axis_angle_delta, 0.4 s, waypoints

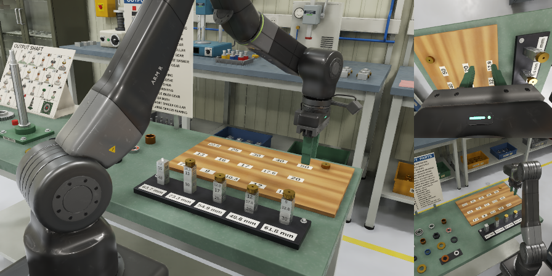R 567 -268 108, 0 0 -100, -100 5 0, 38. Base. Camera -263 -440 468, 81 45 -37, 50 -87 2

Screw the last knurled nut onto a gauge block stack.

position: 8.8 -0.7 -2.0; rotation: 0.01 -0.01 1.00 40.7
base: 0.0 0.0 0.0
